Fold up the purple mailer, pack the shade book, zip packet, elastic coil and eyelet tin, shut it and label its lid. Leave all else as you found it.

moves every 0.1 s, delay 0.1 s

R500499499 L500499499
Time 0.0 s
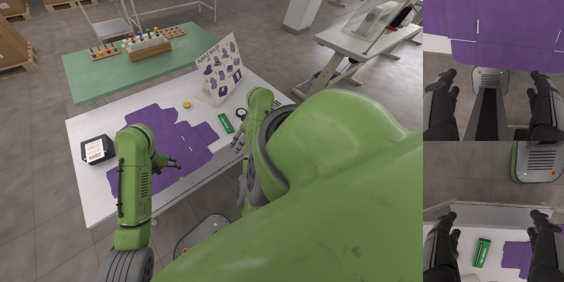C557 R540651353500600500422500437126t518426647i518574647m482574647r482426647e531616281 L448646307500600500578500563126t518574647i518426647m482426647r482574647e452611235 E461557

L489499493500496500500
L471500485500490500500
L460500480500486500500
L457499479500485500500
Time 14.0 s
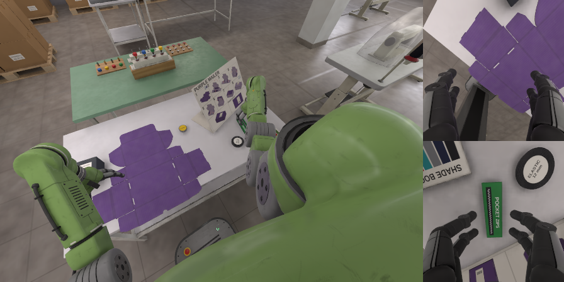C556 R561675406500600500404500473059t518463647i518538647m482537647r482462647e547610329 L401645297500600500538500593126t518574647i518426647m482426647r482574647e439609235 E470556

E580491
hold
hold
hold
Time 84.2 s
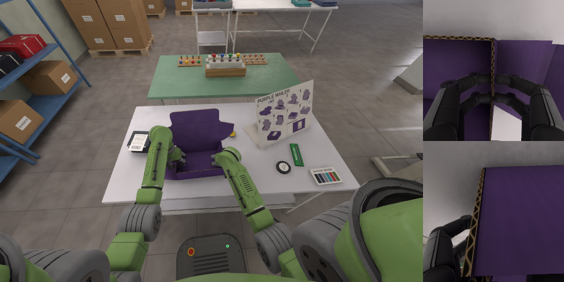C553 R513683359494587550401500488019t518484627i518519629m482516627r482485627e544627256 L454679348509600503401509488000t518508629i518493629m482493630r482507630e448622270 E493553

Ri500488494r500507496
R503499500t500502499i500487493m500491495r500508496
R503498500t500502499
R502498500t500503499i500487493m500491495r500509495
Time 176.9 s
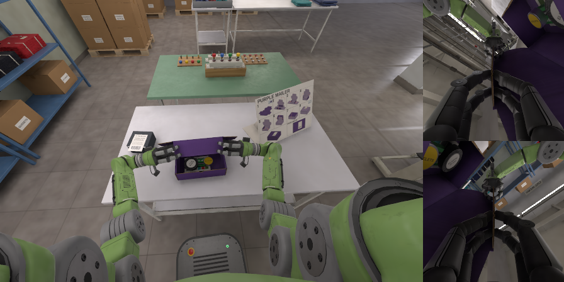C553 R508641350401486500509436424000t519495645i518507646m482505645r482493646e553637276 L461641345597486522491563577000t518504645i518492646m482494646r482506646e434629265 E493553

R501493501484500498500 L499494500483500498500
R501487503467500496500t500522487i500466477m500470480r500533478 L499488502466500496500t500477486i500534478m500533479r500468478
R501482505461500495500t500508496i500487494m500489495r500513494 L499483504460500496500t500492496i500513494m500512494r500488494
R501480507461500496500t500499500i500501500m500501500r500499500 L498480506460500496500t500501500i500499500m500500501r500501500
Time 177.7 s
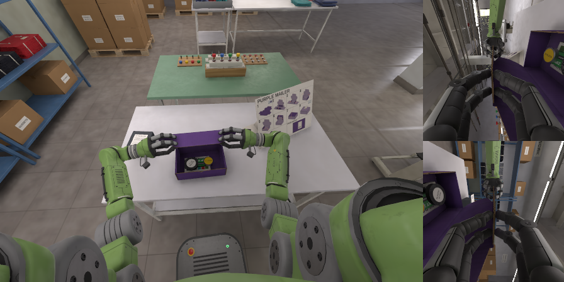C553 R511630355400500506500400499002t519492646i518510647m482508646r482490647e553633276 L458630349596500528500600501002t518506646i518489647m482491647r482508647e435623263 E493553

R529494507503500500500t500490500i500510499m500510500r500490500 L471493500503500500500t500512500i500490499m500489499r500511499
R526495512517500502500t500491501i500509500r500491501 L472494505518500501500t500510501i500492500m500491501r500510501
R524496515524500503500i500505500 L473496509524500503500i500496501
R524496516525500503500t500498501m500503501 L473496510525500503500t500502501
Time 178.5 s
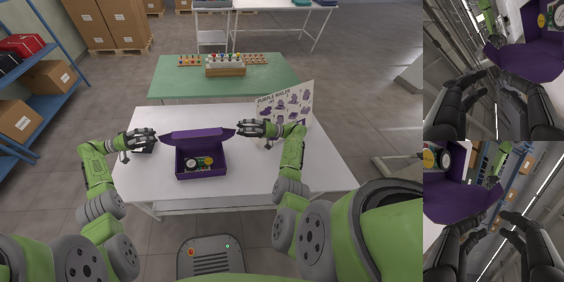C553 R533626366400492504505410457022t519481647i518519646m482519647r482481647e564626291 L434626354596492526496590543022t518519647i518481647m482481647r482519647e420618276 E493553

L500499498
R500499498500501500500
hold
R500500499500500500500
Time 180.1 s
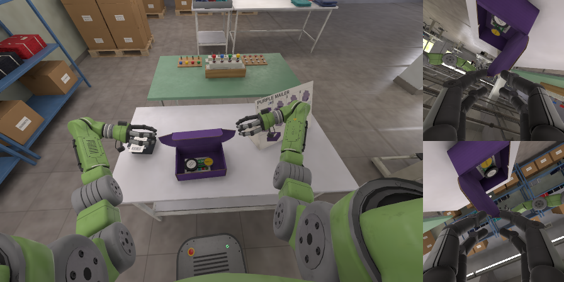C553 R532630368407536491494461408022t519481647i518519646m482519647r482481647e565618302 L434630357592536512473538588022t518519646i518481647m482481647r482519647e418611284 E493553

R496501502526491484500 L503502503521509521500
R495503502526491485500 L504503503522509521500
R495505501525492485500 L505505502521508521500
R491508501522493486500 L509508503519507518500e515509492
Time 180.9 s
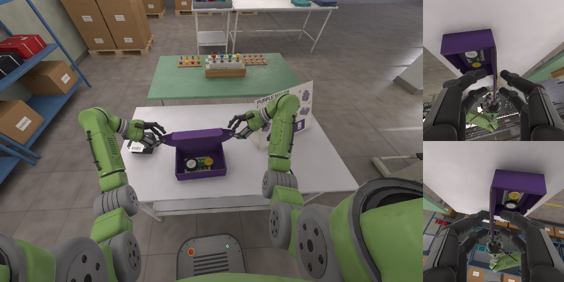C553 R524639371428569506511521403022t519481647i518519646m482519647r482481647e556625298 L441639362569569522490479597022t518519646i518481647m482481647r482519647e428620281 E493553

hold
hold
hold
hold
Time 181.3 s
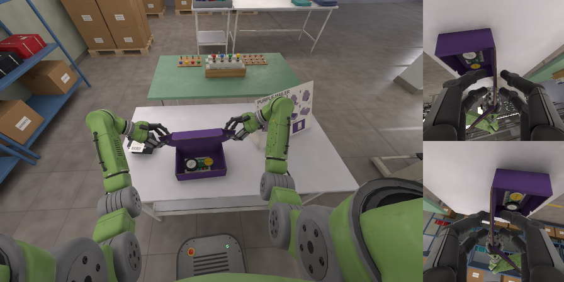C553 R522641371428569506511521403022t519481647i518519646m482519647r482481647e555627296 L443642362569569522489479597022t518519646i518481647m482481647r482519647e430622280 E493553

Rt500503500i500498501m500497500r500503500 Lt500498500i500503500m500503500r500497500
Rt500505500i500496501m500495500r500505500 Lt500496500i500506500m500505500r500495500
Rt500505500i500496500m500495500r500505500 Lt500496500r500495500
Rt500505500i500494500m500495500r500505500 Lt500496500i500506500m500505500r500495500
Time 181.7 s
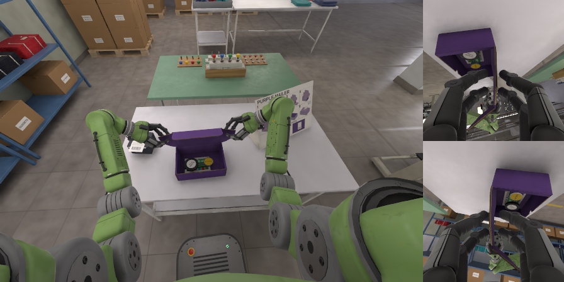C553 R522641371428569506511521403016t519485647i518517647m482516647r482484647e555627296 L443642362569569522489479597016t518516646i518484647m482484647r482516647e430622280 E493553

Rt500505500i500494500m500495500r500505500 Lt500496500i500506500m500505500r500495500
Rt500505500i500495500m500494500r500505500 Lt500496500i500506500m500505500r500495500
Rt500505500i500494500m500494500r500505500 Lt500496500i500506500m500505500r500495500
Rt500505500i500494500m500494500r500505500 Lt500496500i500506500m500505500r500494500
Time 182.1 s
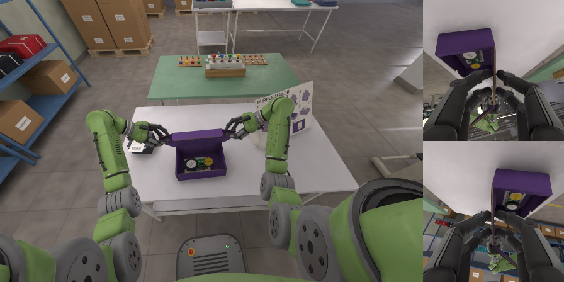C553 R522641371428569506511521403005t519490647i518511647m482510647r482489647e555627296 L443641362569569522489479597005t518511646i518491647m482490647r482511647e430622280 E493553

Rt500501500i500494500m500495500r500505500 Lt500496500m500505500r500494500
Rt500506497i500491496m500490496r500509496 Lt500495500i500501499m500504500r500500499
Rt500519489i500474484m500473483r500526484 Lt500489495i500519490m500517492r500482491
Rt500529481i500462470m500461469r500539470 Lt500478486i500535476m500532478r500466477
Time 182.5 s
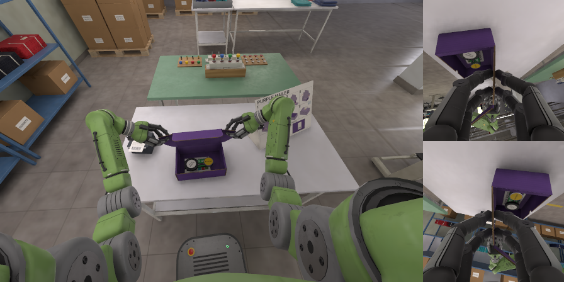C553 R522641371428569506511521403000t519492647i518507647m482507647r482492647e555627297 L443641362569569522489479597000t518508647i518492648m482493648r482509647e430621281 E493553

Rt500531479i500460467m500459466r500542467 L500500499501499500500t500470479i500545464m500542465r500456465
R501499497500504501500i500460468r500541468 L500499497501495499500t500471480i500543465m500541466r500457466
R501500494500510502500m500460468 L500499494500490498500m500540468r500458467
R501500491500517503500 L501500491500484497500
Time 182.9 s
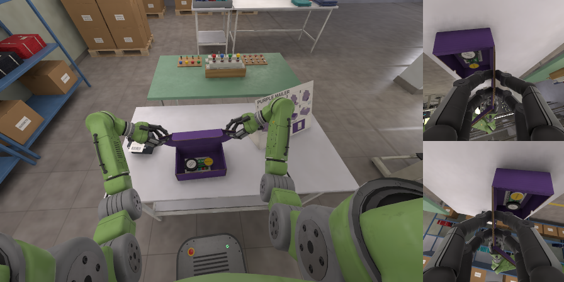C553 R522641371427568509507521402000t519494646i518506646m482505646r482493646e555628295 L444642362568568526484479596000t518507646i518495646m482495646r482507646e430623279 E493553

R501501489500522505500 L502501489501478495500
R499501487500527506500 L503501488501473494500
R498502487499530506500 L505502488501471493500
R496502487499530507500 L506502488501470493500
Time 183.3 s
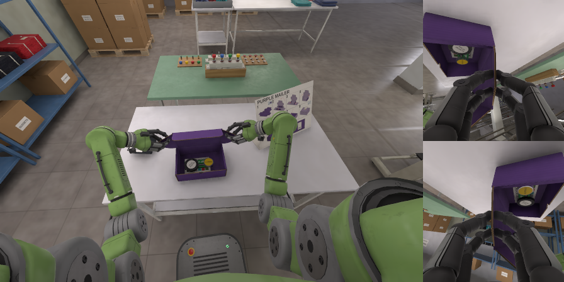C553 R521642367431564534472519406000t519493646i518505646m482506646r482494646e553636281 L445642359560564549451481585000t518507646i518495646m482494646r482506646e436631266 E493553

R495503487499530507500 L508503489501470493500
R493503488499530507500 L509503490501470493500i500541467m500541467r500459468
R492503489499530507500 L510502491501470493500
R491503490499531507500 L511502492501470493500
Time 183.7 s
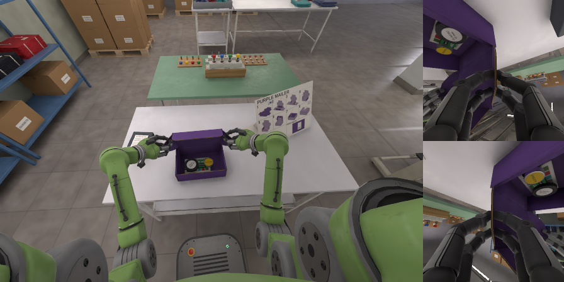C553 R519643364446558561433514427000t519493646i518505646m482506646r482494646e548642260 L447643356539558571418486556000t518507646i518495646m482494646r482506646e445637247 E493553

R490502491499531507500 L512502493501470493500
R489502492500529507500t500530480i500461470m500458467r500539469 L513502495501471493500
R489502493500528506500 L513502496501472494500
R489501495499526506500 L512501498501474495500
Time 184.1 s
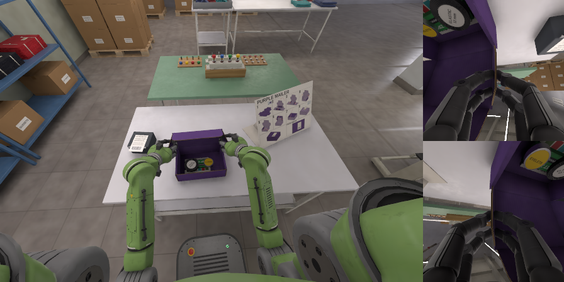C553 R515643361472555578407506463000t518493646i518505646m482506646r482494646e547643245 L452644354510556583401494516000t518507646i518495646m482494646r482506646e449638232 E493553

R489501497500524506500 L511500499502476495500
R491500498500520505500 L509500500501480495500
R493500498500516504500 L507500500501483496500
R496502497502511503500 L505501498504489497500
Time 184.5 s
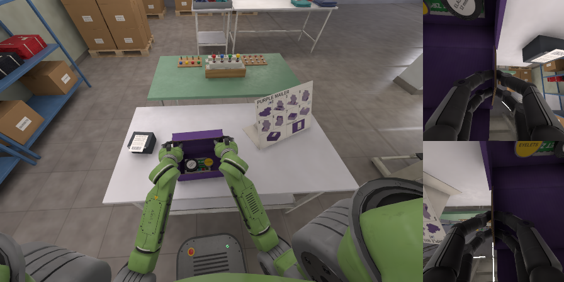C553 R512644360497554584400498497000t518493646i518505646m482506646r482494646e548643247 L456644353484554582402501480000t518507646i518495646m482494646r482506646e447638232 E493553

R498504493506506503500 L503504494507495499500
R501509487512502503500 L501509488512498500500
R503514483518501502500 L501514484518499501500
R504519481522500502500 L500519481522499502500
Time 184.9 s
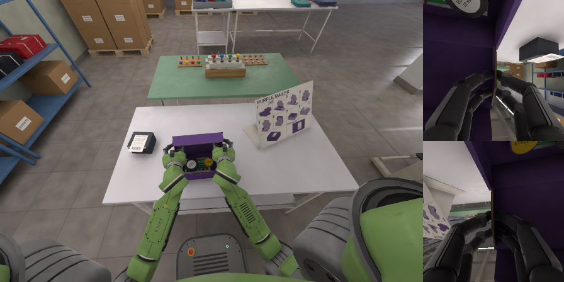C553 R512647355500540592400495503000t518493646i518505646m482506646r482494646e555643238 L457647349480539590403505476000t518507646i518495646m482494646r482506646e442639223 E493553

R503523482524500503500 L500522481524500503500
R503525483524500503500 L501525483525500503500t501471479i500541468m500542466r500461469
R502526486523499503500 L501526486524500502500
R501523490520499503500 L501523490520500502500
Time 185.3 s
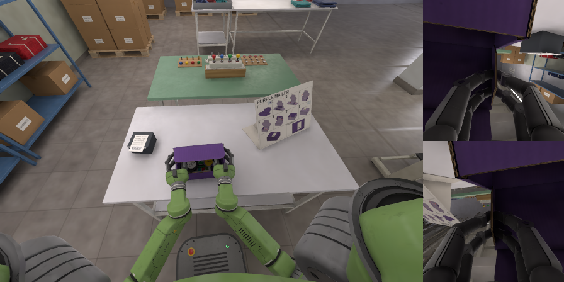C553 R512654350499510599400492500000t518493646i518505646m482506646r482495646e564641231 L457655343479509597403508478000t518507645i518495646m482493646r482505646e437639215 E493553

R500518493515500503500 L501518493515500501500
R500511496509500502500 L501511496509500500500
hold
L499501500500500500500
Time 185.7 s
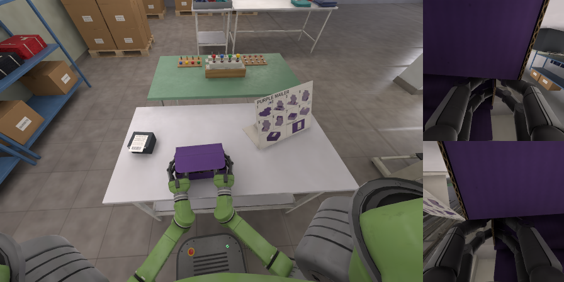C553 R512660347499490600401489497000t518493646i518505646m482506646r482494646e565642232 L458660340479490597403511480000t519507645i518495646m482494646r482506646e436641216 E493553

hold
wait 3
R500501501
hold
hold
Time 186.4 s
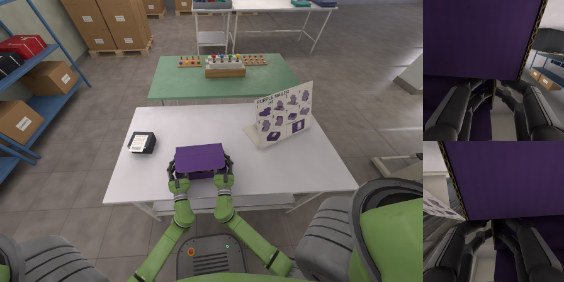C553 R512660347499491600401489498000t518493646i518505646m482506646r482494646e564642232 L458660341479491597403511480000t519507645i518495646m482494646r482506646e436641216 E493553

Rt500523486i500469479m500466477r500531479 Lt500477486i500533478m500534477r500468479
Rt500508496i500488494m500487494r500512494 Lt500492496i500512494m500513494r500488494
Rt500499500i500501500m500500501r500499500 Lt500501500i500499500m500500501r500500501
Rt500499500m500501500 Lt500501500m500499500r500501500
Rt500499500i500502500m500501500r500499500 Lt500501500i500498500m500499500r500501500
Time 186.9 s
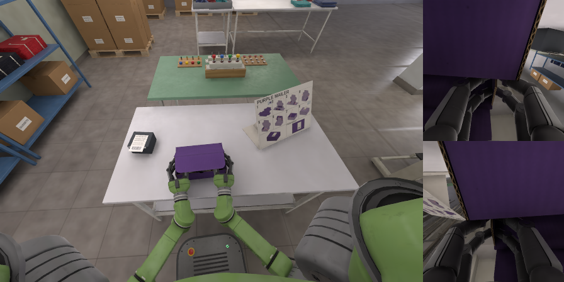C553 R512660347499491600401489498000t518491646i518507646m482508647r482492646e564642232 L458660341479491597403511480000t518510646i518494646m482492647r482508647e436641216 E493553

Rt500499499i500502500m500502499r500499499 Lt500501499i500498500m500498499r500501499
R500501500t500496499i500507500m500506499r500495499 Lt500504499i500493500m500493499r500506499
Rt500491499i500510500m500510499r500490499 Lt500508500i500490500m500490500r500510499
Rt500491500m500508500r500491500 Lt500509500i500491500m500492500r500510500
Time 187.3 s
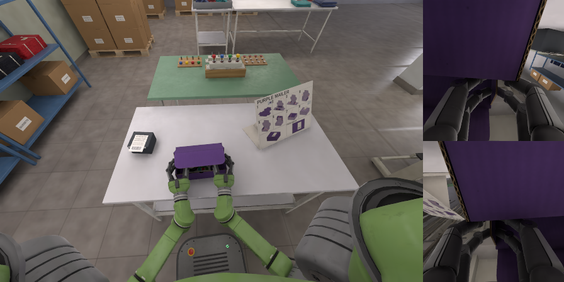C553 R512660347499491600401489498008t518487646i518511646m482511646r482489646e564642232 L458660341479491597403511480008t518514646i518490646m482488646r482512646e436641216 E493553

Rt500495501r500495501 Lt500505501m500496501r500505501
R501499499500499499500i500503501m500503501r500497501 L500499499500501501500t500501501i500496501m500498501r500502501
R503497496497497496500r500499501 L498497494497503503500i500498500
R506494490495495493500t500501500 L497494488494505506500t500498500i500498500m500499500
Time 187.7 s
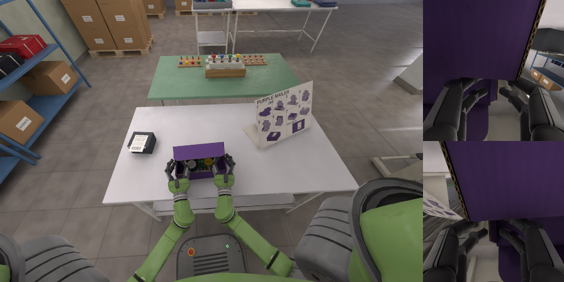C553 R513660347497492600401490496022t518480647i518518647m482518646r482481646e564642232 L458660340480491598402510481022t518520647i518482647m482482647r482519647e436641215 E493553

R506491480494495494500i500501500 L498492479493505505500t500499500
R506491473494497496500 L501491474493503502500
R503494481 L501494481
hold
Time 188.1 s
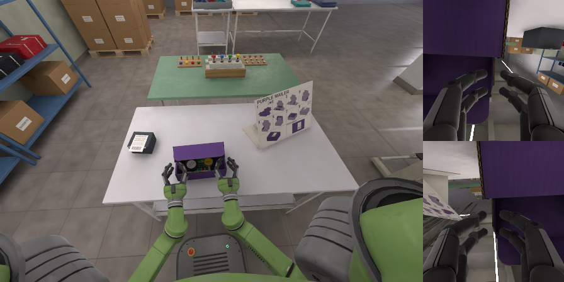C553 R515657338491501600400497491022t518481647i518519647m482519647r482481647e574637225 L457657332486501599401503486022t518519647i518481647m482481647r482519647e429636206 E493553

hold
hold
hold
hold
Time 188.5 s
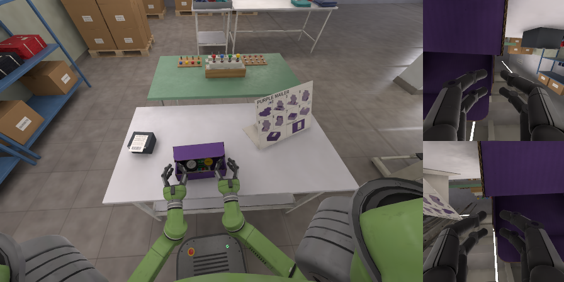C553 R515657338491501600400497491022t518481647i518519647m482519647r482481647e574637224 L457657331486501599401503486022t518519647i518481647m482481647r482519647e429636205 E493553

R501499499
R500499499
R500499499
hold
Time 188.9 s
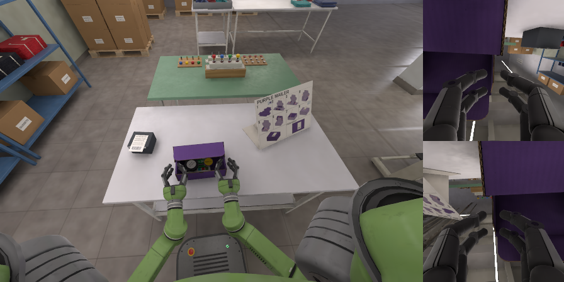C553 R515657338491501600400497491022t518481647i518519647m482519647r482481647e574637224 L457657331486500599401503486022t518519647i518481647m482481647r482519647e429636205 E493553

hold
hold
R522496499492504507500t500495500i500505500m500506500r500495500 L481495493494497492500t500504500i500496500m500496500r500504500
R543491499483508514500t500489500i500511500m500511500r500489500 L464489487489494483500t500503500i500498500m500497500r500503500
R541489502481510517500t500487500i500513500m500513500r500487500 L465483487487493480500t500507500i500493500m500492500r500508500
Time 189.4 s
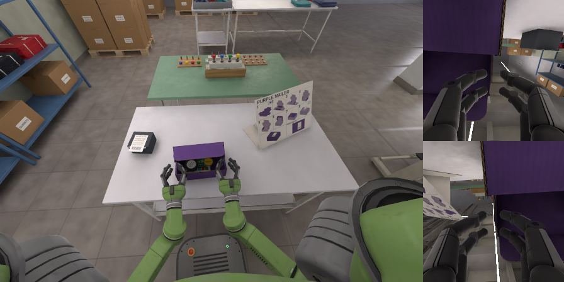C553 R522656338495509599401490496027t518478647i518521647m482522647r482479647e574633216 L452656329483508598402510483026t518521647i518479647m482480647r482521647e432632197 E493553

R530489508482510518500 L473480491488493480500t500511500i500489500m500488500r500512500
R522490515481510518500 L480478497488493480500i500489500
R516492520480510518500t500499500 L484477502487493479500e526497503
R511494522479509518500t500495500i500506500m500506500r500494500e466518531 L488477505486494479500e525505514
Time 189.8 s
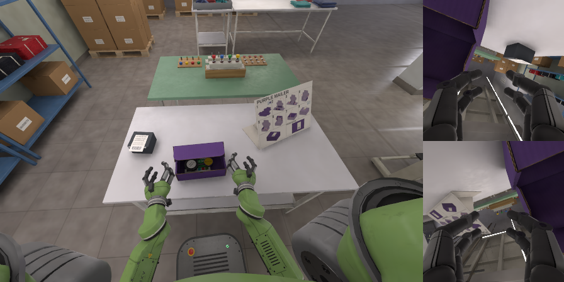C553 R534652342503532595406468514049t518467647i518532647m482532647r482468647e564634213 L441649327479528594410532470045t518531647i518470647m482470647r482531647e439627193 E493553

R508494523479509518500t500489500i500511500m500511500r500489500 L492476505486494479500e523509526
R505494525479509518500t500486500i500514500m500514500r500486500e473519559 L496476505486494479500
R503494527479510518500 L498476506486494478500t500502500i500498500m500498500r500502500
R498497532479510518500 L501478507486494478500t500508500i500493500m500493500r500507500
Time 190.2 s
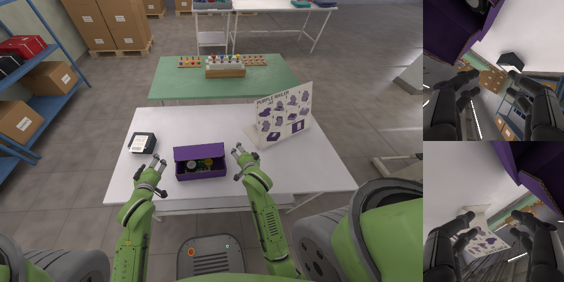C553 R538651351503559580421452538068t518457647i518542647m482542647r482458647e551641230 L437640328483552584426550454050t518533647i518467647m482467647r482533647e449631202 E493553

R492499537479509518500 L503478508486493479500t500513500i500488500m500488500r500512500
R484502543479509518500 L507479509485493479500
R478504547479510517500m500501500 L510480510485493478500
R475505549479510517500 L514482511485493478500
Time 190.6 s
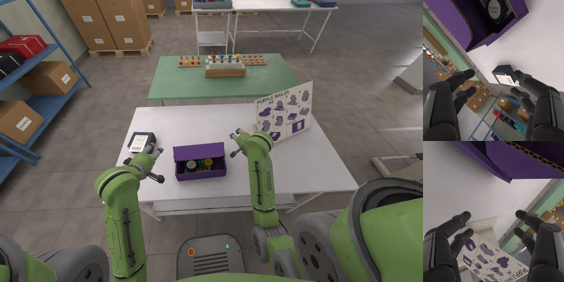C553 R534651366494580559442449563079t518453647i518547647m482547647r482453647e545641263 L439630330495571570449559437071t518544647i518457647m482457647r482543647e450631224 E493553

R474505548480510518500 L517483511486493479500
R470507543481509518500e498483537 L522484511486493479500e495467531
R465511537483508516500e498489526 L525485511486493479500e495471529
R458514526485506513500 L530488510487494480500e496480529
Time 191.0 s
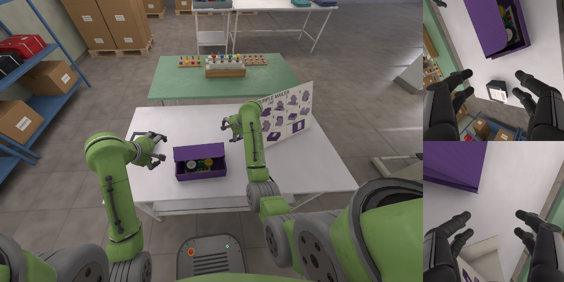C553 R522655386478591536465459584079t518452647i518547647m482548647r482453647e542629293 L447624335513583554475556421075t518546647i518455647m482455647r482545647e448619241 E493553

R454516514488505509500 L535493510489494481500e498491528
R452518506492504507500 L539499510491495484500e501499523
R451522502494504507500e491499506 L543506508492496487500e503503517
R451520502494503507500e482484511 L545508507494497489500e506503513
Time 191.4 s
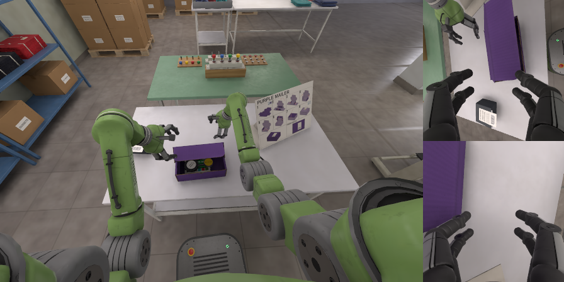C553 R503661393467592521478471593079t518452647i518547647m482548647r482453647e537621306 L462620339531585541496545411075t518546647i518455647m482455647r482545647e447613252 E493553

R452520502494503506500e482478514 L546509507495497490500
R452520502494504506500 L545510507495497490500
R455522501494504506500 L543511507494497490500
R470514501497502505500 L528506505497498493500
